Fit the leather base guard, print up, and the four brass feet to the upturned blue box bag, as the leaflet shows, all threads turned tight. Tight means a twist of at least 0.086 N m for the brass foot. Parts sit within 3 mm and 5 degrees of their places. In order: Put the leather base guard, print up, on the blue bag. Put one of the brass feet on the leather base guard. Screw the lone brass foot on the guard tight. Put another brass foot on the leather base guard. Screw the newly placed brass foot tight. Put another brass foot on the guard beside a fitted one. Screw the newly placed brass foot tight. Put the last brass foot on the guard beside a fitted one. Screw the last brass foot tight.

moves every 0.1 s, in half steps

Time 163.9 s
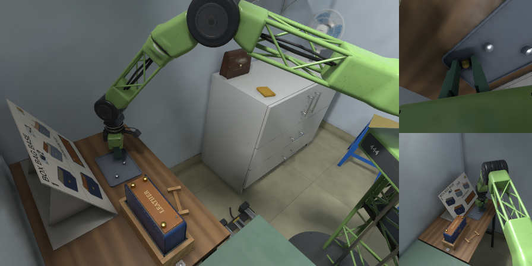C538 R437685430500600500521500402025e515538413

hold
hold
hold
hold
hold
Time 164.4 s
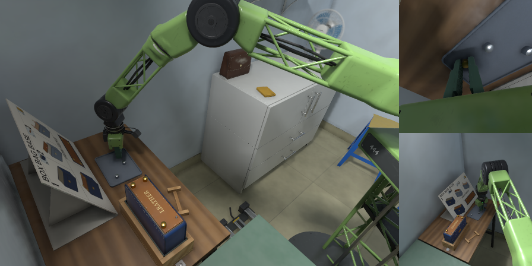C538 R437685430500600500521500402013e515538413

hold
hold
R500480500500496500500
R500460500500490500500
R500438500500480500500
R500430500500470500500
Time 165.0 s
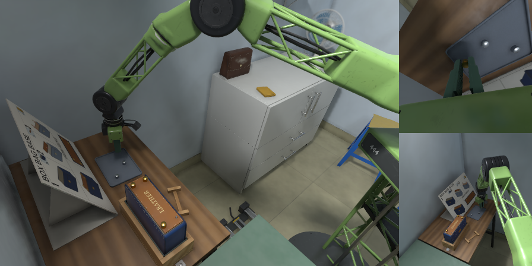C538 R437675430500600500533500406013e517532413

R502426498500464500500
R503426495500464500500
R506426489500464500500
R511428484500464498500
R517432475500464498500
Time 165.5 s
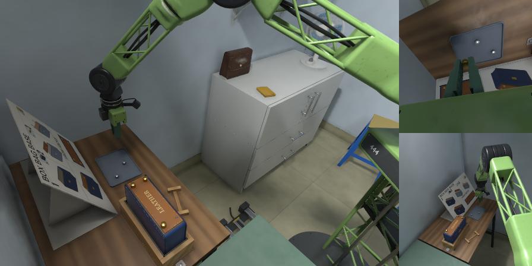C538 R439655427500600500563500423013e522515411

R525440466500464500500
R531448457500464500500
R534456450500464498500
R538472444500464498500
R542482443500464500500
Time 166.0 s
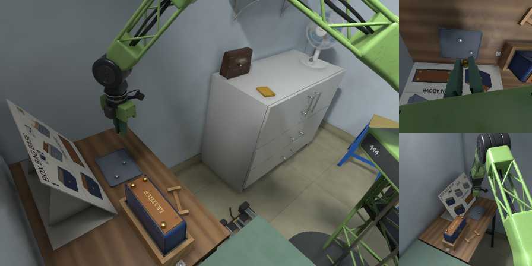C538 R449643414500600500586500449013e528498402

R543488439500464500500
R543494437500464500500
R543500439498464498500
R543500439498464498500
R543500439500464500500
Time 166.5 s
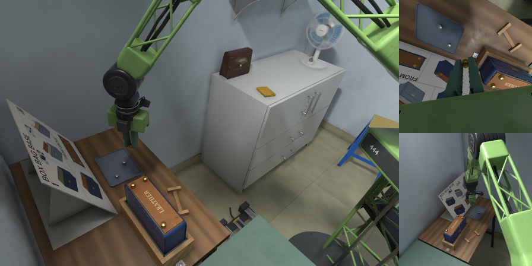C538 R461642397500600500598500482013e532489392

R543500437500464500500
R543498439500464500500
R543498439500464500500
R545500440500464498500
R543502437500464498500
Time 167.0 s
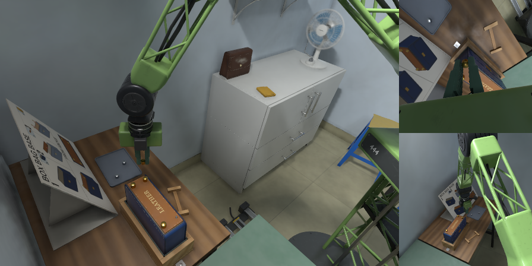C538 R473642380500600500598500517013e536482380

R543500439500464500500
R545498440498464500500
R543500439498464500500
R543500437500464500500
R543498437500464500500
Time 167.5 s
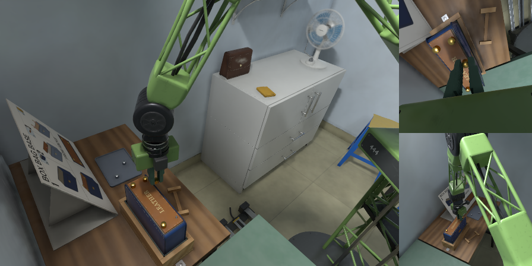C538 R486642363499600500586500550013e540477368

R543498439500464498500
R543502439500464498500
R543502439500464500500
R542502443500466500500
R536502450500472500500
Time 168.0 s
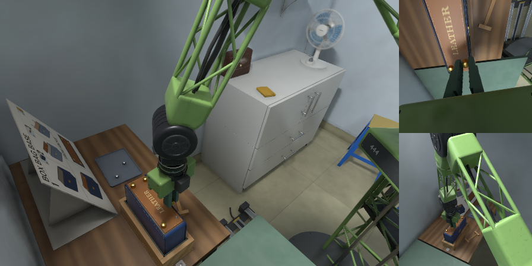C538 R497642347500600500565500576013e544474356

R526506462498482500500
R514508478
R508506489
R503504495500500500500
R500500498
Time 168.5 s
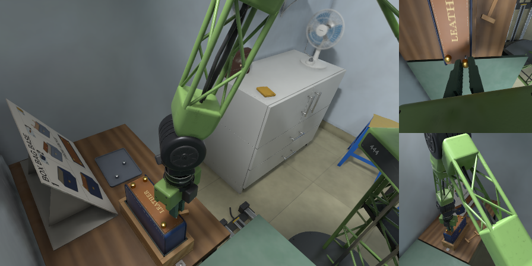C538 R501644342500600500560500580013e545474351

hold
R500500500
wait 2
R500504500
R500508500
R500510500
